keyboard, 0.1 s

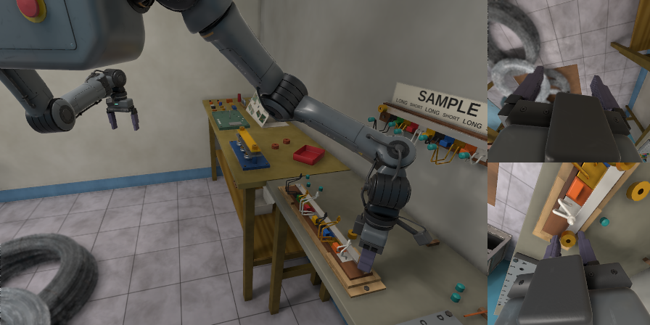R 309 512 460, 0 100 0, 54 0 84, 36. L -525 386 1087, 0 100 0, 99 0 -15, 94. Base. Camera 1387, 0 46 89, 100 0 0

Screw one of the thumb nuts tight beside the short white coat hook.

-
